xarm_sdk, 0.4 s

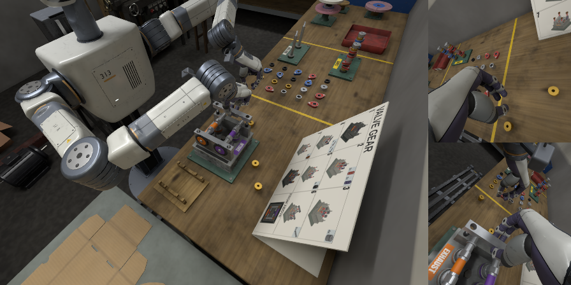R 492 140 171, 0 2 -100, -9 100 2, 13, tips 15 33 124, 24 61 125, 6 61 126, -10 43 56, -22 42 51. L 453 322 136, 0 0 -100, -79 -62 0, 12, tips 15 -33 125, 24 -60 126, 7 -60 125, -10 -41 66, -21 -39 60. Camera 766 -271 657, -40 44 -80, 80 60 -6
right.set_servo_cartesian([492.3, 140.1, 170.6, 179.0, 0.3, -175.0])
right.set_gripper_position(117)
right.move_thumb(15.1, 32.6, 124.0)
right.move_index(23.7, 61.1, 125.1)
right.move_middle(5.8, 60.5, 125.6)
right.move_ring(-10.0, 43.2, 55.7)
right.move_little(-21.8, 41.6, 51.3)
left.set_servo_cartesian([452.9, 321.9, 136.0, -179.9, -0.1, -52.0])
left.set_gripper_position(110)
left.move_thumb(14.7, -32.8, 124.5)
left.move_index(23.9, -60.1, 125.6)
left.move_middle(6.6, -60.4, 125.2)
left.move_ring(-9.6, -40.8, 65.6)
left.move_little(-20.9, -39.0, 59.6)

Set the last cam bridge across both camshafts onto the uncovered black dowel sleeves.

right.set_servo_cartesian([491.8, 139.6, 152.2, 179.0, 0.2, -175.2])
right.set_gripper_position(0)
right.move_thumb(16.2, 45.9, 119.7)
right.move_index(22.7, 54.5, 123.1)
right.move_middle(5.5, 52.9, 122.5)
right.move_ring(-10.1, 43.5, 55.5)
right.move_little(-21.1, 40.7, 52.1)
left.set_servo_cartesian([452.4, 322.0, 136.0, -179.9, -0.1, -52.0])
left.set_gripper_position(115)
left.move_thumb(14.7, -32.6, 124.6)
left.move_middle(6.6, -60.3, 125.2)
left.move_little(-21.1, -39.0, 59.3)
